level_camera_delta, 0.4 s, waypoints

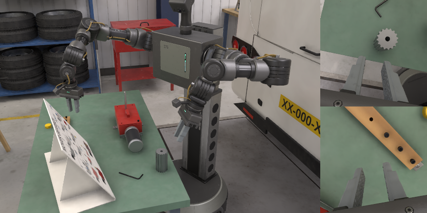R -442 698 1374, 0 100 0, -94 0 34, 30. L 67 627 1000, -41 91 -10, -24 0 97, 27. Base. Camera 1633, 0 45 90, 100 1 0

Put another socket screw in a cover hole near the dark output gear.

R446523515500494500500 L500500500500500502500 B500500501
